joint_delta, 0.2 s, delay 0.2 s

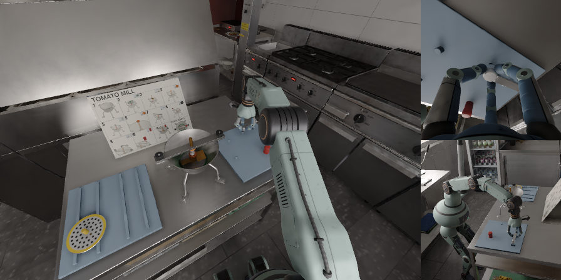R joints 16 56 40 3 76 62, 639 -183 51, -1 0 -100, 21 -98 0, 19, tips 0 -17 146, 14 7 145, -16 10 146. Torso joints 243. Base. Camera 52 186 632, 67 -20 -71, -29 -96 0

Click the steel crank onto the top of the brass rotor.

R474386608496504523484t500525485i471485479m530479477
